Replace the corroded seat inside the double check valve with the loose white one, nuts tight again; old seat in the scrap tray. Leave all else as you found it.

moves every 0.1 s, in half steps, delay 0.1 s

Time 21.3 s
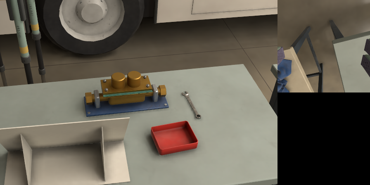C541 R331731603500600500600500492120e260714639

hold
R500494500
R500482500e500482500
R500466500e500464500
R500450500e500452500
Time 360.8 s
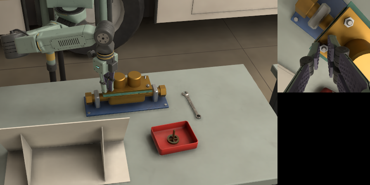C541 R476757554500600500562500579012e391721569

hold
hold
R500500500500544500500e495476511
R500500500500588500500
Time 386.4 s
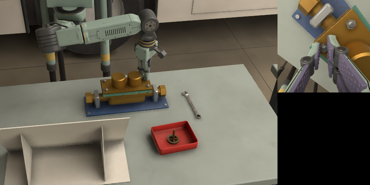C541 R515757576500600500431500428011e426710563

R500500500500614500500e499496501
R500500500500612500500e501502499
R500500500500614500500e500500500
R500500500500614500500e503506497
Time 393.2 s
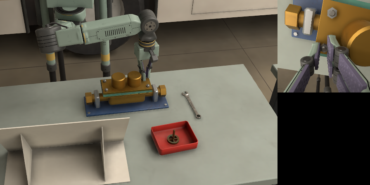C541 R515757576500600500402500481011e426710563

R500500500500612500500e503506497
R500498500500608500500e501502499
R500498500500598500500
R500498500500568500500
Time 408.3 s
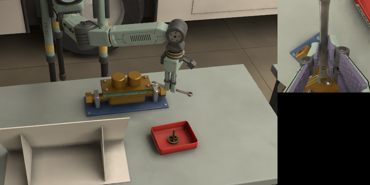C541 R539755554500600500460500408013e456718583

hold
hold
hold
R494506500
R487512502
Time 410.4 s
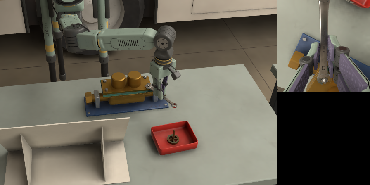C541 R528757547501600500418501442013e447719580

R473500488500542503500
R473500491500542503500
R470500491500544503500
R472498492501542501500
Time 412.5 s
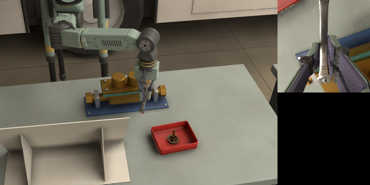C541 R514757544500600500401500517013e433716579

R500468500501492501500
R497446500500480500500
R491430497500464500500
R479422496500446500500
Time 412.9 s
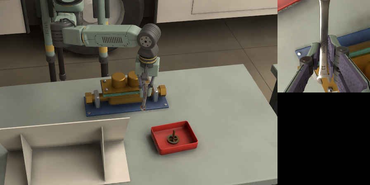C541 R514749544500600500400500507013e436712581

R463430492500436500500
R445456488500434500500
R436488485500438500500
R432522484500434500500
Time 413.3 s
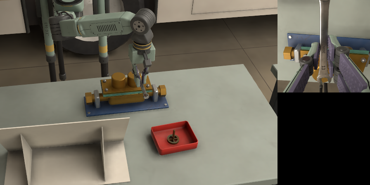C541 R506738542500600500407500463013e430709582

R436548485500434500500
R455568489501448501500
R477570495501472501500
R493556499e481536490
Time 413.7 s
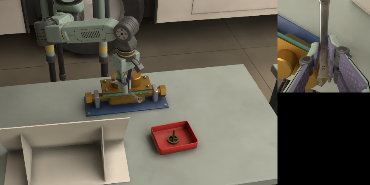C541 R494748539500600500429500430013e418716579

R497538500500498500500
R500520500
hold
hold
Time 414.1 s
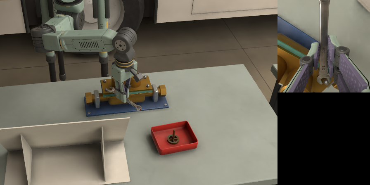C541 R494755539500600500430500428013e417720578

R500500500
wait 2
R494506503
R490512504
R486512506
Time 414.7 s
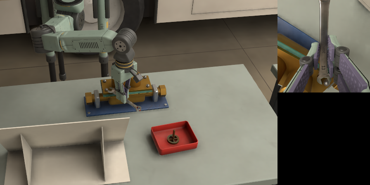C541 R493757540500600500430500428013e415721578

R486506506
R485500507
R486498509
R490500504500502500500
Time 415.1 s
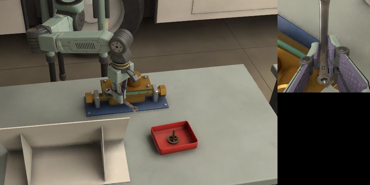C541 R490757541500600500430500428013e412721579

R493500499500506500500
R494500494500510500500
R491500492500516500500
R486498489500526500500
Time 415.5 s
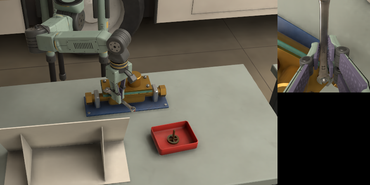C541 R489757541500600500425500434013e411721579

R483500486500534500500
R480500486500538500500
R477500486499540501500
R476500488499540501500
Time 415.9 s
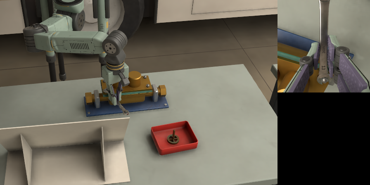C541 R485757538501600500411501455013e408720580

R476500490500540503500
R474500492500542503500
R473500493500542503500
R472498495500542500500
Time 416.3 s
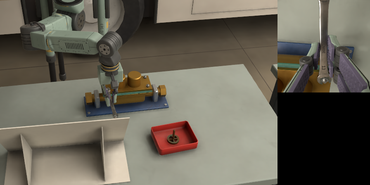C541 R480757536500600500402500481013e405719581

R472498498500542500500
R470500499500542503500
R472500500500542503500
R470500502500544503500
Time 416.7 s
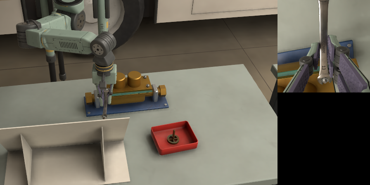C541 R476757536501600500400501508013e401718583

R470500505500544503500
R470500508501544501500
R472500509501544501500
R473500510503542503500e480498509
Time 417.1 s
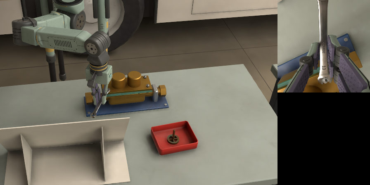C541 R471757537502600499406502535013e396716585

R475500512501538504500
R479500510503530503500
R483500509503522503500
R489498506503514503500
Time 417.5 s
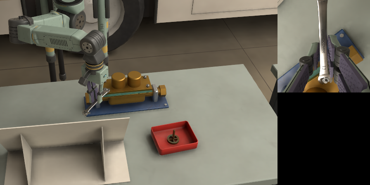C541 R468757538501600499414501552013e393716587

R489498506501512504500
hold
hold
R493500504
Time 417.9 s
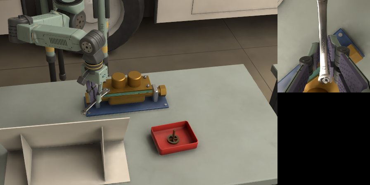C541 R467757538501600499416501554014e393715587

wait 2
R494500503501500501500
R499500501501496501500
R500498500503494503500
R501496499501492501500
R501486499
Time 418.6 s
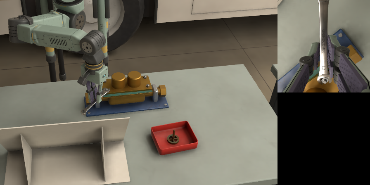C541 R468757538500600500414500551013e394716586

R501472501500494500500
R499456510500480500500
R499448518500462500500
R496450524500438500500
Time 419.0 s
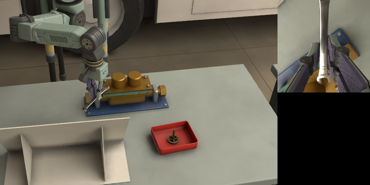C541 R468751539500600500409500542013e394713587

R496460530500420500500
R495470534500410500500
R495476537501410501500
R495478537501410501500e489494509
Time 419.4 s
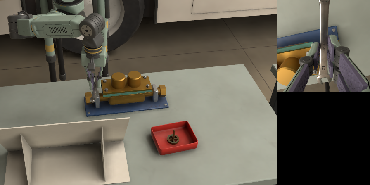C541 R467743545500600500401500487013e393713588

R495482537500410500500e486490512
R494484538500412500500e485500507
R494488538501412501500e483492512
R494490538501412501500e485494510
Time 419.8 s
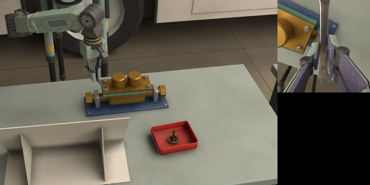C541 R466739553500600499429500429013e389711590

R495490540500410500500e485492513
R495494540501410499500e483496512
R494494541503410500500e483502509
R494498541501410501500e485498510
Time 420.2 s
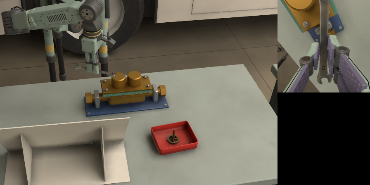C541 R464738562500600500486500401013e386711592

R494500541500410500500e485500510
R495502543500410500500e482496513
R494504541503410500500e485504507
R495508540501410501500e485500510
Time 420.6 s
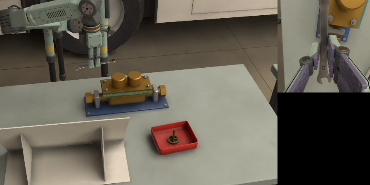C541 R463738570500600499548499412013e382710595

R495512540500410500500e486510506
R494514538500412500500e483506509
R493520535501410501500e482504510
R496524533501410501500e486506506
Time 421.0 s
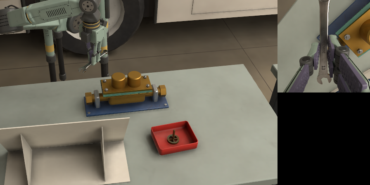C541 R462741578500600499591500460013e379712597

R496526530501412501500e486514503
R496532527501410499500e486522500
R496538524501416499500e483514506
R497546517500430500500e486516503
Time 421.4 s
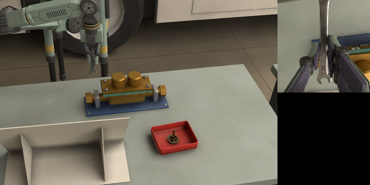C541 R461747584500600500598500521013e376715597

R497548511500452500500e490526496
R500534506500474500500
R500516503500490500500
hold
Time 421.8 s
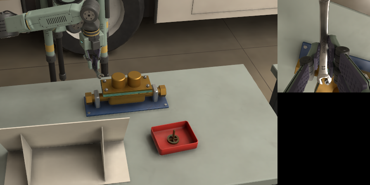C541 R461755587500600500587500550013e374719597

R500500500500500500500
hold
hold
R504506496
R508512491
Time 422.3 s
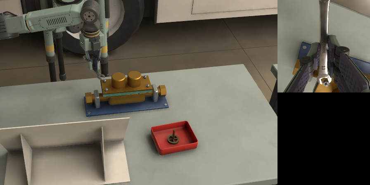C541 R461756586500600500586500550013e375719596

R511512489
R513504487
R513500487
R513500487
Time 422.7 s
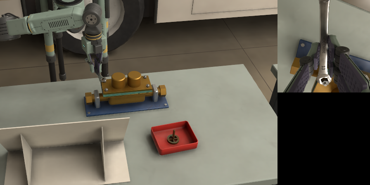C541 R463757584500600500587500550013e377720594

R508500494500504500500
R506500500500506500500
R507498501499512499500
R510498504500518500500
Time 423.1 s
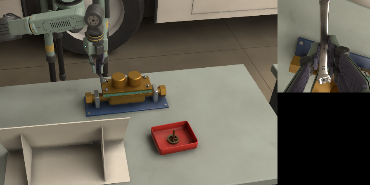C541 R465757583500600500589500546013e378719594

R516498507500526500500
R521500507499534499500
R523500505499538499500
R524500504499540499500
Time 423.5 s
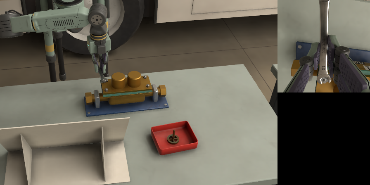C541 R469757585499600500597501526013e381714594

R525500502499540499500
R527498501499542499500
R527498501499542499500e521494490
R527498498499542499500e522504486
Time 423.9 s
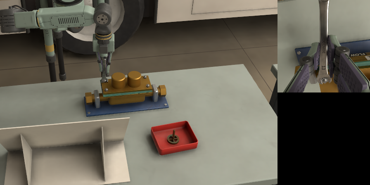C541 R473757586499600500600501498013e385710593

R527498495500540497500
R527498495500542497500
R527500493499544499500e522502486
R527500490499544499500e524510481
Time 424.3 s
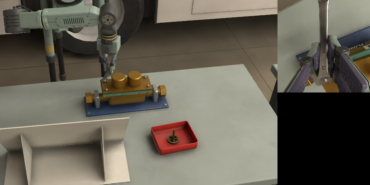C541 R478757585499600500596501471013e390710591

R525500488499544499500
R527498487500544497500
R525498485499544499500e520506488
R525500483497544497500e521514484
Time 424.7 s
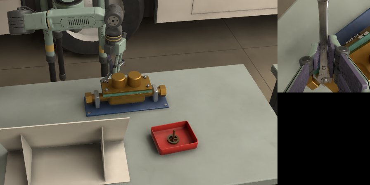C541 R483757583499600501584501446013e394710589

R522500483497542497500
R521498481499538496500
R515500484497530497500
R511500489497522497500
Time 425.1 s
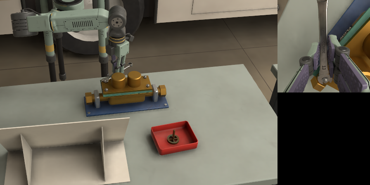C541 R486757581499600501570501428013e398709588

R507500490499516499500
R507498490499512499500
hold
hold
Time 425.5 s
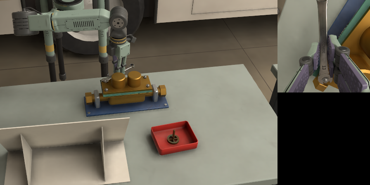C541 R487757580499600501566502425013e398709588

hold
R501500496497502497500
R500500497497496497500
R499500499499494499500
R497498500499492499500
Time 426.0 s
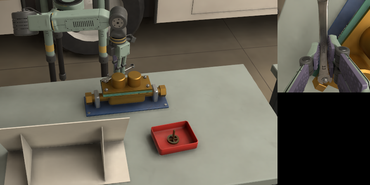C541 R487757580500600500568500427013e398709588

R497488500
R499474501
R500460500
R506452503
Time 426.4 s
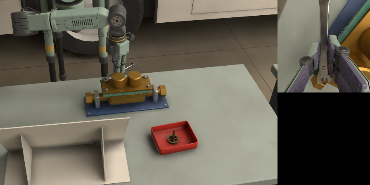C541 R486754581500600500570499428013e397708588

R520450505
R540448511e549490489
R565456516500502500500e575500478
R584468520
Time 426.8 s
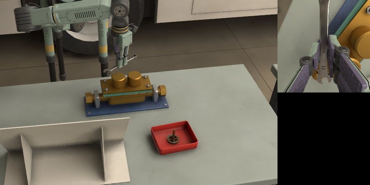C541 R492743582500600500570500428013e407705587

R597484524500504500500
R599498527
R599514527e597512489
R594526524499502499500e594532483
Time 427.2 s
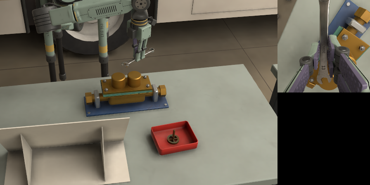C541 R512741587500600500568500427013e427704585

R585542521500504500500
R574552519
R548554513500502497500
R524548507
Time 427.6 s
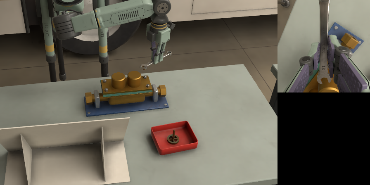C541 R528750591499600500567501426013e442709583

R507530501
R503514500
hold
hold
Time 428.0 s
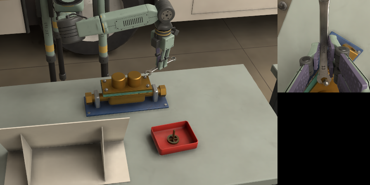C541 R530755592500600500567500425013e442711582

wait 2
R496506496
R491512489
R488512486
R488506486
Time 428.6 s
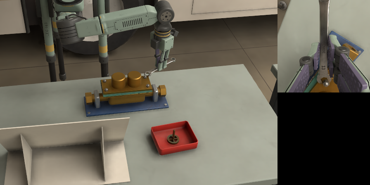C541 R529757591500600500567500425013e440712582

R491502486
R491500486
R494500489500504500500
R500500494500506500500
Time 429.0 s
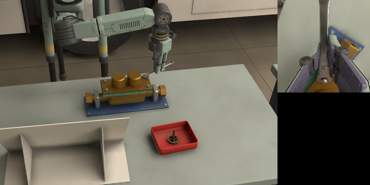C541 R528757588501600500567500425013e438713581

R503500491499512501500
R505500489499518501500
R507500484499526501500
R510500481499534501500
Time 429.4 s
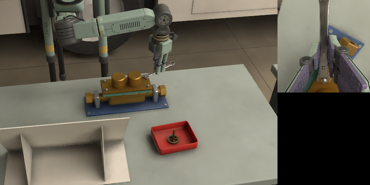C541 R529757587500600500559500419013e440712582

R510500476499540501500
R510500476500542500500
R507500476500540500500
R505500474499540501500
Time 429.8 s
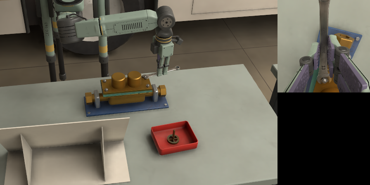C541 R531757582500600501535501406013e442711582

R504500473499542501500
R501500473499542501500
R500500472499542501500
R498500473499542501500
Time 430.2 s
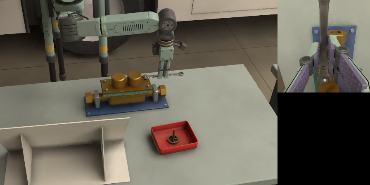C541 R532757578500600501509501400013e443710583

R497500472497544500500
R494500472497544500500e500506497
R492500470499546501500e498518493
R491500472499544501500e497512494
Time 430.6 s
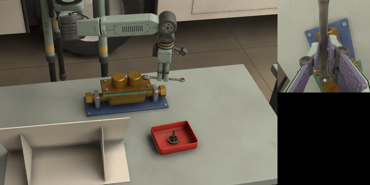C541 R532757573500600501481501402013e443711583

R488500472499546501500
R485500472499546501500
R485500475499542501500
R486500478499540501500
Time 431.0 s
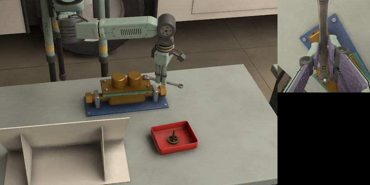C541 R531757568501600501455501411013e442711582

R487500482499530501500
R488500486499522501500
R490500490497518503500
R490500490
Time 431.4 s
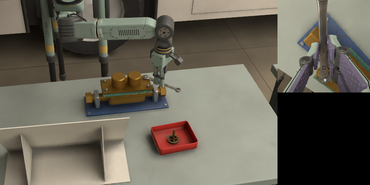C541 R530757566501600501442501418013e441710582

R491500492499512501500
hold
hold
hold
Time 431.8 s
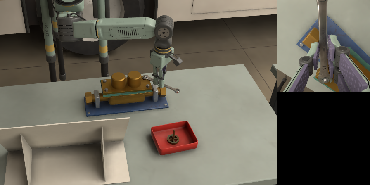C541 R529757566501600501440501420014e441710582

R494500497499502501500
R496500499499496501500
R499500501500494503500
R500498503500494503500
